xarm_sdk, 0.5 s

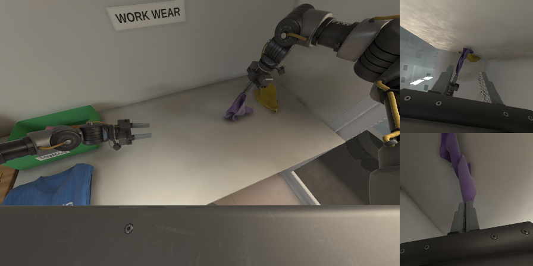R 653 -229 243, 9 25 -96, -94 -30 -17, 3. L 486 246 149, 34 -86 -37, 93 37 0, 50. Base. Head 0 56. Camera 122 0 666, 56 0 -83, 0 -100 0
right.set_servo_cartesian([652.7, -228.6, 242.8, -170.1, 12.1, -70.0])
right.set_gripper_position(20)
left.set_servo_cartesian([485.9, 245.7, 149.0, 179.9, 68.2, 111.6])
left.set_gripper_position(390)
base.move(0.0, 0.0, 0.0)
head.move(-0.1, 56.0)

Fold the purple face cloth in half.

right.set_servo_cartesian([619.0, -175.7, 302.5, -170.2, 16.3, -73.8])
right.set_gripper_position(31)
left.set_servo_cartesian([485.8, 245.7, 149.0, 179.9, 68.2, 111.6])
